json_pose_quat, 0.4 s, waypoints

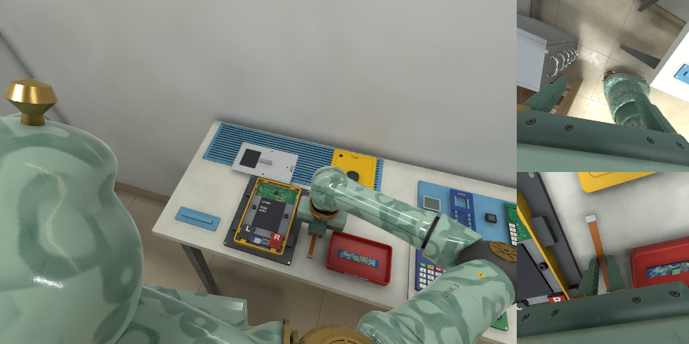R 418 -258 14, -1 0 -100, -18 -98 0, 15. L 388 323 132, 0 0 -100, 0 -100 0, 110. Base. Camera 64 -167 751, 58 9 -81, 14 -99 -1
{"right": {"position": [0.418, -0.258, 0.014], "rotation": [0.000, 0.996, -0.088, -0.005], "gripper": 0.015}, "left": {"position": [0.388, 0.323, 0.132], "rotation": [0.000, -1.000, 0.000, 0.000], "gripper": 0.110}, "base": [0.000, 0.000, 0.000]}

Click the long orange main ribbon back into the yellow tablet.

{"right": {"position": [0.419, -0.258, 0.014], "rotation": [0.000, 0.996, -0.092, -0.006], "gripper": 0.010}}
